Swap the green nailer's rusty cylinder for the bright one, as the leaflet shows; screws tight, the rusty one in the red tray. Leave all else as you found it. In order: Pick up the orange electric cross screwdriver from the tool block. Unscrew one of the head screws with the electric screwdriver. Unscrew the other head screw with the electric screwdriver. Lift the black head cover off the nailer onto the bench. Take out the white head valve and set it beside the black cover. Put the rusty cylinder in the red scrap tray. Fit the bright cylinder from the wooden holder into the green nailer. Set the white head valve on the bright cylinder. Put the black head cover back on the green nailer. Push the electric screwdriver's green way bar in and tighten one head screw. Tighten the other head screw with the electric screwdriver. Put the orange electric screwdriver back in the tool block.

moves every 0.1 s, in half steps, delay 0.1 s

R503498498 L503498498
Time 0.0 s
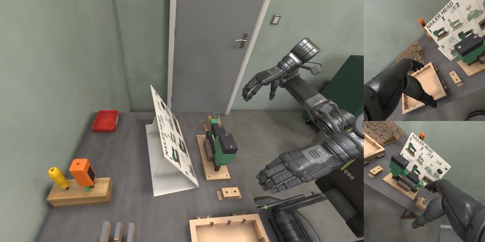C543 R592591396500600500401500485096t515488623i521606624m504606625r487607622l472604602e650590452 L578597307500600500599500515096t515512623i521394624m504394625r487393622l472396602e621564234

R503492498 L503492498e496502505
R506476498e497488499 L506476498e490508507
R506460498501500502500e493478497 L507458500501500502500e488504510
R506448498e488470496 L504446499e490498514
R504448499e492464496 L503448498e495488515
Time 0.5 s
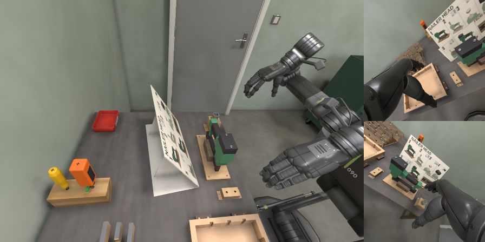C543 R593585396500600500401500485096t515488623i521606624m504606625r487607622l472604602e649587451 L579590307500600501599500515096t515512623i521394624m504394625r487393622l472396602e620565235

R502456499e496468498 L503460498e498486511
R501466497e500472500 L501468497e500484507
R501462497e500468500 L501464497e501482509
R501458497e499466498 L501460497e499480510
R501456497e495466496 L502458499e497484514
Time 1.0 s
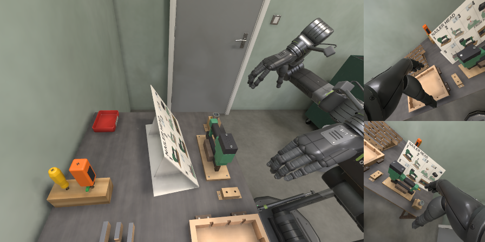C543 R593573396500600500401500485096t515488623i521606624m504606625r487607622l472604602e647576450 L579579307500600500599500515096t515512623i521394624m504394625r487393622l472396602e620560238

R501460497e495470496 L499460498e495488515
R499468498e494474499 L499470498e494496516
R498482497e500484500 L499484498e495510515
Re500496500 L501496497e495514511
hold
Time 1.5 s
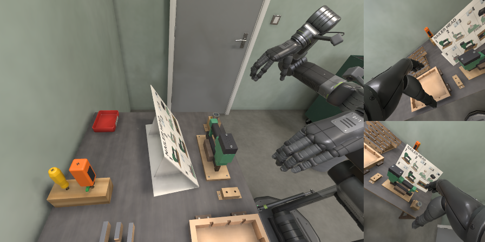C543 R592567396500600500401500485096t515488623i521606624m504606625r487607622l472604602e647570450 L578573307500600501599500515096t515512623i521394624m504394625r487393622l472396602e619560241

hold
R503496498500500500500 L502494499500500500500
hold
B501500499
L503498498 B506497495
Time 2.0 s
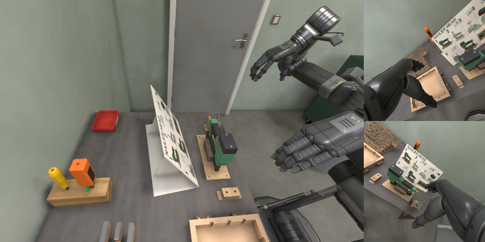C543 R593567396500600500401500485096t515488623i521606624m504606625r487607622l472604602e646571449 L578573307500600500599500515096t515512623i521394624m504394625r487393622l472396602e619561242

B516492487
B526487477
B536482469
B544477462
B551473457
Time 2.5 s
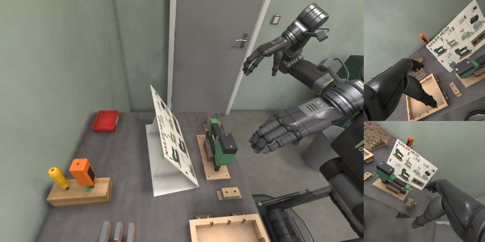C543 R584567410500600500400500495096t515488623i521606624m504606625r487607622l472604602e642571459 L561573324500600501600500505096t515512623i521394624m504394625r487393622l472396602e595561255

B554471453
B556470451
B557470450
B556470451
B552473455
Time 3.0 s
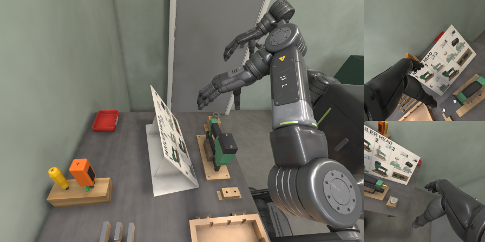C543 R571567439500600500401500511096t515488623i521606624m504606625r487607622l472604602e638571475 L534573358500600500599500489096t515512623i521394624m504394625r487393622l472396602e560561281

R504496495500500500500 B547475459
R506494494 B540479465
B532484473
B523489481
L503496491 B512494489
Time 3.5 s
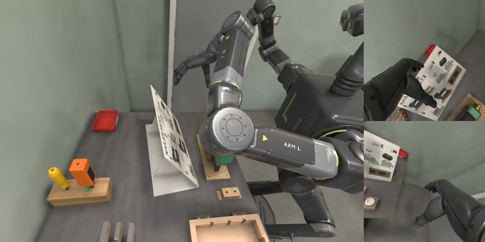C543 R565567464500600500403500524096t515488623i521606624m504606625r487607622l472604602e635571492 L517573388500600500597500476096t515512623i521394624m504394625r487393622l472396602e531561309

hold
hold
hold
hold
hold
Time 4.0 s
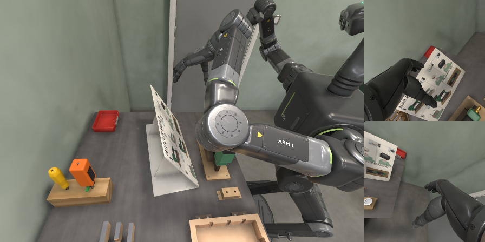C543 R565567465500600500403500526096t515488623i521606624m504606625r487607622l472604602e635571494 L517573389500600501597500475096t515512623i521394624m504394625r487393622l472396602e528561313

hold
hold
hold
hold
hold
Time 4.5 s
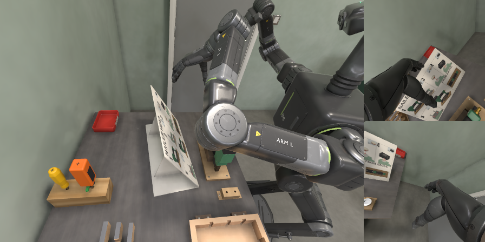C543 R565567465500600500403500526096t515488623i521606624m504606625r487607622l472604602e635571494 L516573390500600500597500475096t515512623i521394624m504394625r487393622l472396602e528561314

R484508475t500502501i500498501m500497500r500497500l500498501 L480502480500498500500t500498501i500502501m500503500r500503500l500502501e500486474
R464518452500498500500t500508501i500492501m500492500r500492500l500494503 L456508459500494500500t500492501i500508501m500508500r500508500l500506503e503474446
R447526430500496500500t500511501i500489501m500488500r500488500l500492504 L434512440500490500500t500489501i500511501m500512500r500512500l500508504e504466423
R440528420500496500500t500512500i500488500m500488500r500488500 L426514431500490500500t500493500i500506500m500510500r500510500e506478425
R438530416500496500500t500506501i500498500m500499500r500495500l501496502e424494486 L421512427502490499500t500495500i500504500m500505500r500505500l500504502e505494435
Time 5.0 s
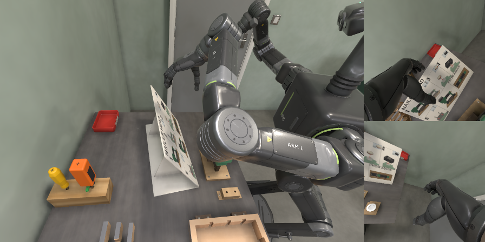C543 R557572455500600500403500524084t515497624i521596626m504597625r488597622l472598606e626571493 L506575381500600500598500479084t515503624i521404626m504403625r488403622l472402606e528557304

R439532418500496500500t501521501i500490501m500495500r500496500l501496502e426488482 L422512429500490500500t500495501i500502500m500501500r500502500e501512447
R439534418501496502500t500502500i500499500m500499500e420494476 L422516429500488500500t500488501i500507501m500503500e500520452
R438532416501496502500t500514499i500492500m500494500l500497501e413500469 L421514430501488502500t500498500i500501500m500501500
R439532418500496500500t499492499i500502499m500498500 L421516427501490502500t500494500i500502500m500502500
R441530421500496500500 L421518427500490500500t500506499i500498499m500499500
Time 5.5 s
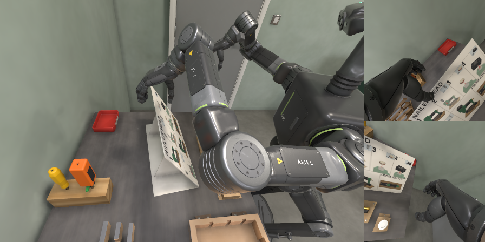C543 R540580434500600500402500520062t515512625i521587626m504591625r488591622l473592608e605570487 L485579363500600500599500489071t515495625i521409626m504408625r488406622l472405607e529559289

R451526432 L422518429500488500500
R459522441499496503500 L422518429499488503500
R469516456l500499500 L425518430499490503500t500502500
R478512467 L425518432500490500500
R488506482l500499501 L422520432500488500500
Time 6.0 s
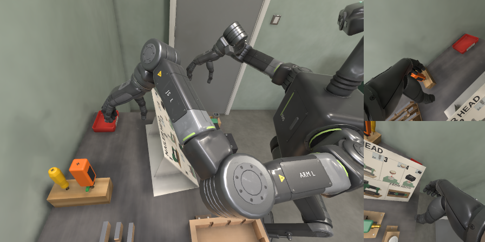C543 R528587418500600500402500518071t514504624i521590625m504590625r488591622l473591608e587571477 L462585343501600500600499499077t515499624i521407625m504407625r488406622l472405607e530564281

L423522433499488503500
L425522432499490503500
Rl500501500 L425522432499490503500
L427520436501490502500
L433520441501490502500
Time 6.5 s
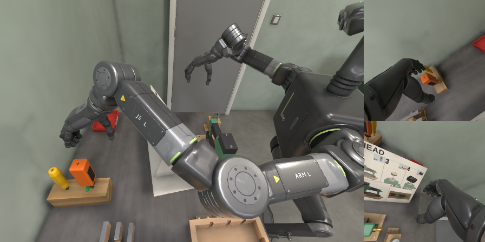C543 R527588417500600500402500518071t515504624i521590625m504590625r488591622l472592608e586571476 L441592324501600500600499509077t515499624i521407625m504407625r488406622l472405607e529566284

L446526454499492503500
L462534468498494501500
L480538484
L495534496
L503520501
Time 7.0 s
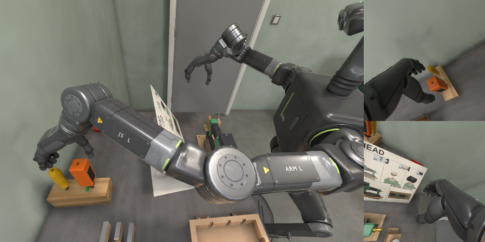C543 R527588417500600500402500518071t515504624i521590625m504590625r488591622l472592608e586571476 L432600317501600500599499513077t515499624i521407625m504407625r488406622l472405607e527568289

hold
hold
hold
R502498499
hold
L504494502
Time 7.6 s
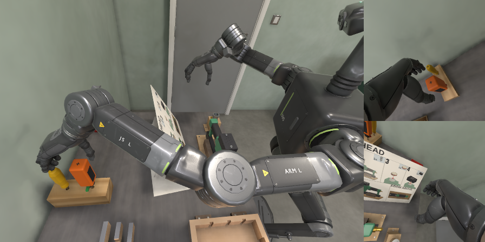C543 R527588417500600500402500518071t515504624i521590625m504590625r488591622l472592608e586571476 L432602317500600500599500513077t515499624i521407625m504407625r488406622l472405607e527570288

L506494501
hold
hold
L502498499
hold
R503498501 L500508500t500495500i500507500m500505500r500505500l501511502
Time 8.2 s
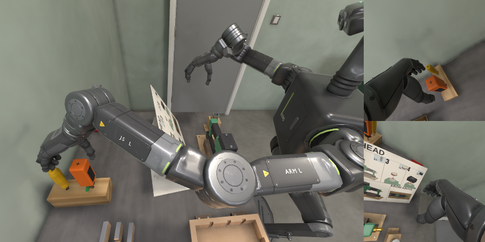C543 R527588417500600500402500518071t515504624i521590625m504590625r488591622l472592608e586571476 L433602317500600500599500513077t515499624i521407625m504407625r488406622l472405607e527570288

L500530500501500502500
L499554498t500495500i500506500m500505500r500505500l500510502
L501574497t500495500i500506500m500505500r500505500l500506500e501536490
L502578499t500495500i500506500m500505500r500505500l500506500e502534492
L503566501i500506500m500505500r500505500e501530494
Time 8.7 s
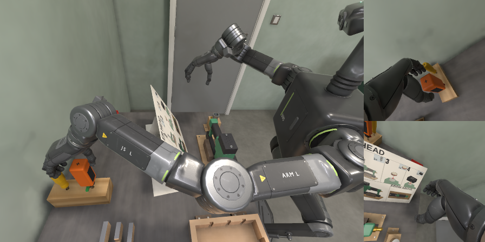C543 R527588417500600500402500518071t515504624i521590625m504590625r488591622l472592608e586571476 L432612317500600500599500513065t515494624i521415625m504413625r488412622l472417609e528575287

L503546501t500496500i500505500m500505500r500505500l500505500e502522499
L503528501t500495500i500505500m500505500r500505500l500505500
L504514499i500505500m500505500r500505500l500505500
Lt500495500i500505500m500505500r500505500l500505500
Lt500496500i500504500m500505500r500505500l500505500
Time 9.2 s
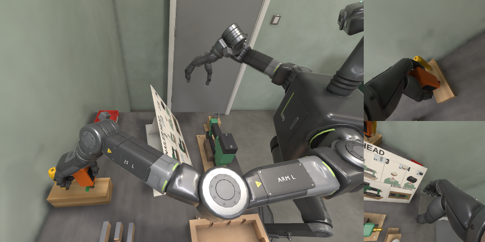C543 R527588417500600500402500518071t515504624i521590625m504590625r488591622l472592608e586571476 L432624317500600500599500513049t515487624i521424625m504421625r488420622l473426609e528581285

Lt500496500i500504500m500505500r500505500l500505500
Lt500496500i500504500m500505500r500505500l500505500
Lt500495500i500501500m500505500r500505500l500505500
Lt499500500i500499500m500505500r500505500l500505500
Lt500491498i500504499m500502499r500505500l500498500
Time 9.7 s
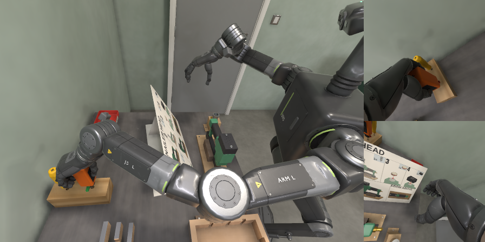C543 R527588417500600500402500518071t515504624i521590625m504590625r488591622l472592608e586571476 L432624317500600500599500513039t515482625i521428625m504427626r488428622l472433609e528581285

Lt502475494i500513497m500506498l500496500
Lt504460486i499521494m500510496
Lt504458484i499523493m500513495
Lt504459484i499525493m500515495r500502500l500501500
hold
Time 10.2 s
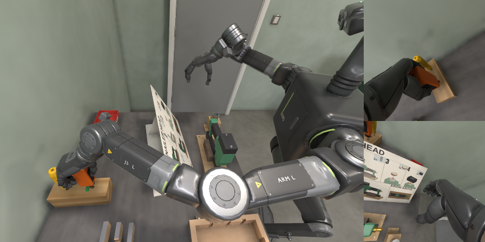C543 R527588417500600500402500518071t515504624i521590625m504590625r488591622l472592608e586571476 L432624317500600500599500513036t515478624i520428625m504427625r488433622l472431609e528581285

hold
Li500526492
hold
hold
L503488501
L503476501
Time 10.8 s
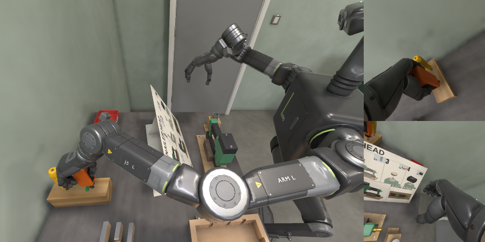C543 R527588417500600500402500518071t515504624i521590625m504590625r488591622l472592608e586571476 L432624317500600500599500513035t515478624i522428626m504427626r488435622l472432609e528581285

L501460502
L503448501
L503434501
L503424501
L503414501
